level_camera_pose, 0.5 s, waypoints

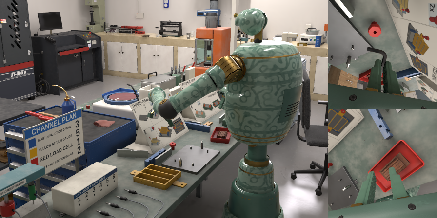R 348 690 2271, -38 92 -7, 71 34 62, 26. L 33 714 2045, 35 87 35, -37 -22 90, 6. Base. Camera 1669, 0 29 96, 100 1 0
R587672818462592493571534562026 L508678761535587535463478590006 B500500500

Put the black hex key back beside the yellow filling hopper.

R613679832474592529581505558026 L487683738523595522412511546000
